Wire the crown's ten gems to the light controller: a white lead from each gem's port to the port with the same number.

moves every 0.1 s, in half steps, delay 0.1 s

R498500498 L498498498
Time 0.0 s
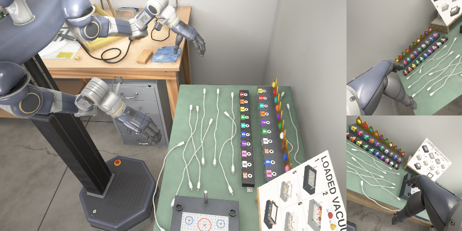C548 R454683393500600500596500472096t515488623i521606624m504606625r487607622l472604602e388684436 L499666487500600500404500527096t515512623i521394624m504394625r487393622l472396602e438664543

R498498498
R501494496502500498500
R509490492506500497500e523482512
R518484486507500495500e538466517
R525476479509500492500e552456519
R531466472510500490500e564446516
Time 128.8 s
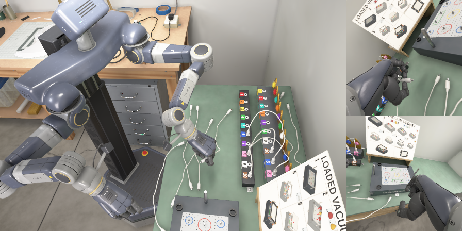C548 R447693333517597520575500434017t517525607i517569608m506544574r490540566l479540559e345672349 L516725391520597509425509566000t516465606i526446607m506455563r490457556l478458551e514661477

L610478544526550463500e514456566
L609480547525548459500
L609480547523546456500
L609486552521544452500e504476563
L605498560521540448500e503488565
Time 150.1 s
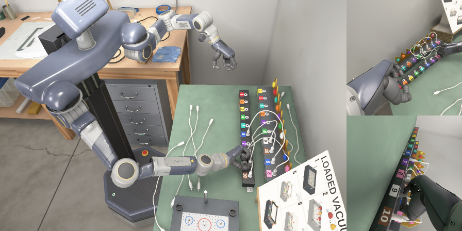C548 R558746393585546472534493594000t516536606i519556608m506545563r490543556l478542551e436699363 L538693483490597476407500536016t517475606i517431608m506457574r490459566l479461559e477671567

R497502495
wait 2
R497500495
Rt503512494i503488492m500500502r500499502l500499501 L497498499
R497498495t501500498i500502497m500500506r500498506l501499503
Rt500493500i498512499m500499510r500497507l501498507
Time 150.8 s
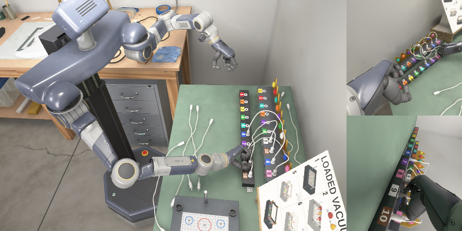C548 R558746393585546472535493594000t518535606i519557608m506544565r490541558l478541552e436698362 L538693483490597476407500536016t517475606i517431608m506457574r490459566l479461559e476670567

R496496495t499489500i498514500r500499507l500498504
R491492500t499489502i498512501l500499502
R483488506t500495501i499507501m500500502r500500502l500500502
R473484509t500499500i499504500r500500502
R461474512i500502500m500500501
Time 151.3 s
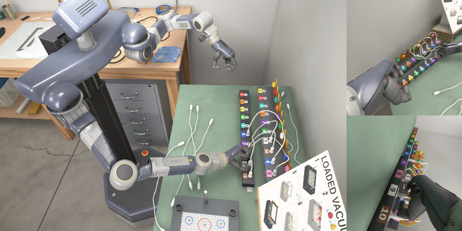C548 R555744394585545472535493593018t517524607i517572608m506544574r490540565l478540558e433697359 L538693483490597476407500536016t517475606i517431608m506457574r490459566l479461559e476670567

R453468514i500498500l500500501
R450464515i500497500
R451460513503502501500i500497500
R451450504513516498500l501500501
R450440493523530498500i500499500 L496500495500498500500
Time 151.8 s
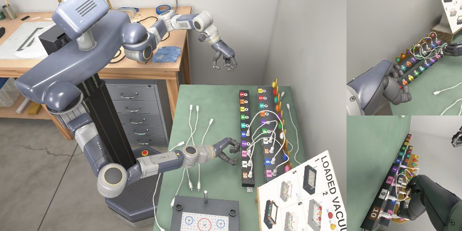C548 R542733397583546470539489591017t517525606i517570608m506544574r490540566l478540559e426687349 L538693483490597476407500536016t517475606i517431608m506457574r490459566l479461559e476671567

R440426487531536496500e456480468 L483510470497492499500
R430414480532540493500 L469524441496486500500
R421416469534542492500 L460534417495480503500
R413428458537542493500 L456538404495476507500e569484458
R410446443541544498500 L455542397495474507500e584482439
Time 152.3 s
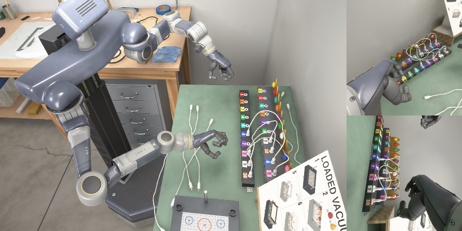C548 R522713389572554457567462563017t517525606i517569608m506544574r490540566l479540560e410686341 L530700467492595471403498523016t517475606i517431608m506457574r490459566l479461559e486669561

R409460435546546502500 L454542396493474508500e591494423
R410468433548546508500 L452542396491476509500e591510407
R412472429547544510500 L453542398489476510500e584520393
R414472428546540513500 L453542398488474508500e575526379
R415474430546538518500 L451544399487472504500e563530368
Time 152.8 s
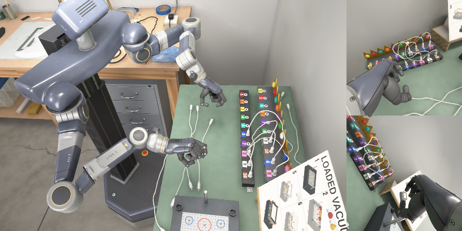C548 R497705371549578461586451511017t517525606i517569608m506544574r490540566l479540560e388687338 L518712438492592461400491500016t517475606i517431608m506457574r490459566l479461559e509672535

R416474432544536518500 L451542399487470502500e549538358
R416474432544532517500 L451542399487468502500e532538345
R415476430543530515500 L449542398490466498500e513540334
R415476430544528512500 L448542396494462496500e493536325
R412476429544526512500 L448544396495460494500e468534324
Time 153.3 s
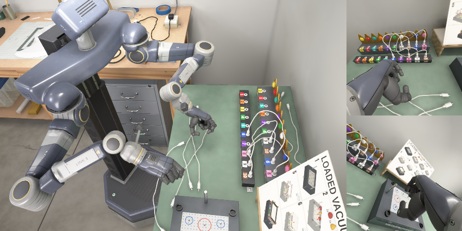C548 R473700353528595486589469467017t517525606i517569608m506544574r490540566l479540560e364677340 L506724410506588453405491470016t517475606i517431608m506457574r490459566l479461559e515682492

R411476430542526513500 L449548398498460492500e446534333
R414476433539526512500 L451556404500462491500e430532350
R419478437537526511500 L455566411502466490500e418530371
R430480447531526509500 L463576427503476492500e419530401
R445484460524522508500 L469582441502488495500e427532431
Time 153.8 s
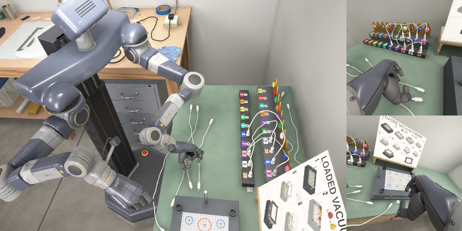C548 R450694335518597515579494439017t517525606i517569608m506544574r490540566l479540560e346673348 L495741385528587459419499441016t517475606i517431608m506457574r490459566l479461559e496690455

R469492482513514505500 L479574457501496497500e442526454
R490496498 L485558469
L492532484
L497512495
hold
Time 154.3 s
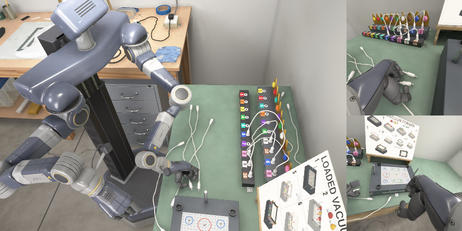C548 R447693333517597520575500434017t517525606i517569608m506544574r490540566l479540560e345672350 L491754377530587461421500439016t517475606i517431608m506457574r490459566l479461559e487695448

hold
L499498503
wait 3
L500498504
R501500506 L503498505
hold
hold
